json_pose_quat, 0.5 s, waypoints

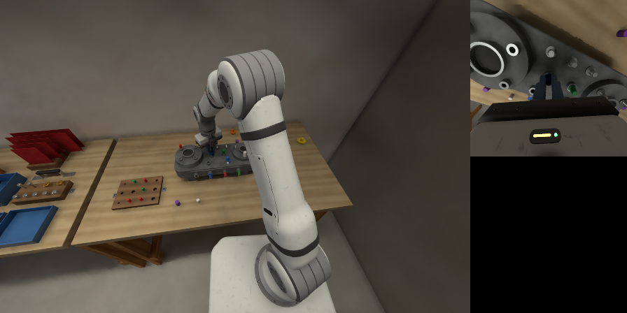R 547 233 130, 0 0 -100, 57 -82 0, 10. Base. Head -3 49. Camera 2 146 724, 65 -3 -76, -5 -100 0
{"arm": {"position": [0.547, 0.233, 0.130], "rotation": [0.001, 0.954, 0.300, -0.001], "gripper": 0.010}, "base": [0.000, 0.000, 0.000], "head": [-0.051, 0.862]}

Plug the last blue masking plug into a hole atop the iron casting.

{"arm": {"position": [0.547, 0.233, 0.133], "gripper": 0.025}}
